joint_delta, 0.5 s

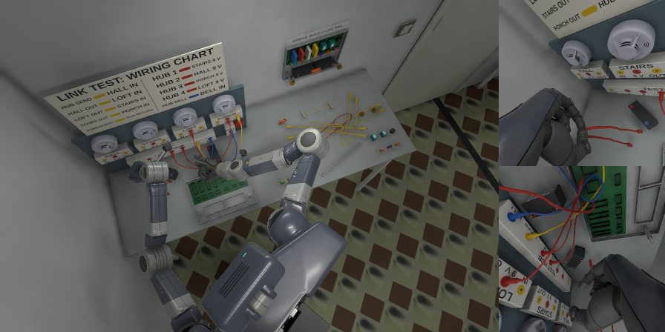R joints 66 97 -120 110 18 -19 -81, 563 -249 242, 99 17 0, -5 25 -97, 16, tips 15 25 124, 15 69 125, 6 43 74, -10 40 66, -22 39 59. L joints -18 80 -41 50 12 -99 55, 630 -67 337, 0 1 -100, -97 -25 0, 0, tips 17 -39 107, 19 -52 108, 6 -45 62, -10 -43 56, -22 -42 51. Torso joints 691. Base. Camera 50 -27 1474, 25 -26 -93, -77 -63 -3

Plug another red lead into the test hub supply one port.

R499500500500500500500499t500499500i500500500m500500500r500500499l500500500 L487497499512496483515501t502485491i502513491m500501501r500500500l500500500 B500500500
